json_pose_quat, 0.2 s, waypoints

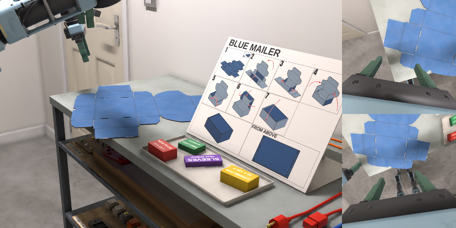R 418 -17 298, 5 -2 -100, -7 -100 1, 81. L 496 220 141, 23 -10 -97, -39 -92 0, 88. Base. Camera -31 -1264 486, 48 81 -35, 86 -51 0
{"right": {"position": [0.418, -0.017, 0.298], "rotation": [0.007, 0.999, -0.033, 0.025], "gripper": 0.081}, "left": {"position": [0.496, 0.220, 0.141], "rotation": [0.027, 0.972, -0.196, 0.125], "gripper": 0.088}, "base": [0.000, 0.000, 0.000]}

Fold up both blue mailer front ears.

{"right": {"position": [0.392, -0.060, 0.208], "rotation": [0.013, 0.992, -0.103, 0.068], "gripper": 0.019}, "left": {"position": [0.496, 0.220, 0.101], "rotation": [0.027, 0.972, -0.195, 0.125], "gripper": 0.026}, "base": [0.000, 0.001, 0.000]}
